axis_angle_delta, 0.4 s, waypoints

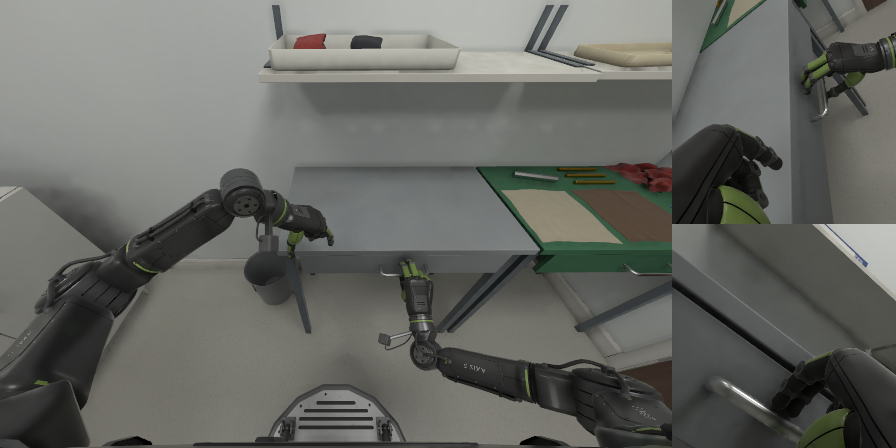R 473 -206 686, 92 1 -40, 40 0 92, 34, tips 15 25 124, 23 74 125, 7 75 125, -10 40 66, -22 39 59. L 437 59 853, 5 2 -100, -38 93 0, 58, tips 15 3 125, 15 -97 126, 6 -43 74, -10 -40 66, -22 -39 60. Base. Head 0 46. Camera 101 -1 1285, 69 0 -72, 0 -100 0

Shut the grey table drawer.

right position: -0.1 -0.1 0.1; rotation: -0.52 0.63 -0.58 0.1; gripper: 5.2; thumb: 0.0 -0.8 0.0; index: 0.1 1.4 0.0; middle: 0.0 0.9 0.0; ring: 0.0 0.0 0.0; little: 0.0 0.0 -0.1
left position: 0.0 0.0 0.0; gripper: 5.8; thumb: 0.0 0.0 0.0; index: 0.0 0.0 0.0; middle: 0.0 0.0 0.0; ring: 0.0 0.0 0.0; little: 0.1 0.0 -0.1
